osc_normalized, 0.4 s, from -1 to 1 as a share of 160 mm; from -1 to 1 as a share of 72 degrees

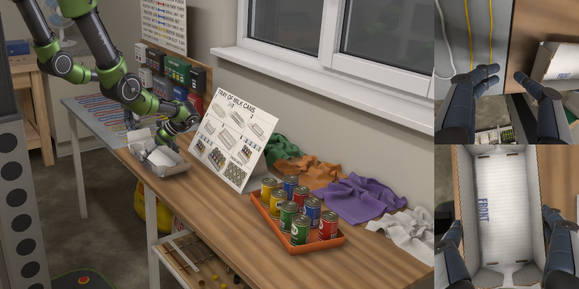R 469 -36 838, 8 47 -88, 99 -11 4, 126, tips 0 -82 140, 12 63 149, -12 64 149. L 493 208 866, -3 -22 -98, -10 -97 22, 23, tips 0 21 145, 12 -20 146, -12 -20 147. Base. Camera -440 -1438 1638, 59 69 -41, 76 -65 1

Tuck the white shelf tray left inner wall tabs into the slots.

[0.000, 0.000, 0.000, 0.000, 0.000, 0.000, -0.79, 0.000, 0.000, 0.000, 0.000, -0.006, 0.001, 0.000, 0.000, 0.000, -0.057, -0.293, 0.036, -0.088, 0.008, 0.003, 0.62, 0.000, 0.000, 0.000, 0.000, 0.000, 0.000, 0.000, 0.000, 0.000, 0.000, 0.000, 0.000]
